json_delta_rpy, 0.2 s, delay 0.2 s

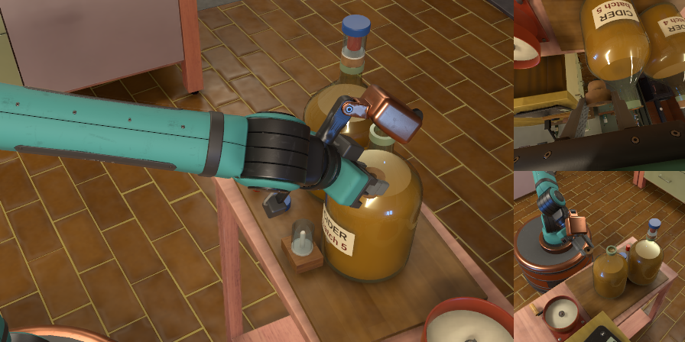R 570 -278 292, 76 -8 -64, 10 99 0, 36. Camera 9 -686 975, 46 54 -70, 75 -66 -1

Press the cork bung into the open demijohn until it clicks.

{"arm": {"position": {"x": 26.8, "y": 16.5, "z": 8.3}, "rotation": {"roll": 0.0, "pitch": 0.4, "yaw": 0.4}, "grip": 0.23}}
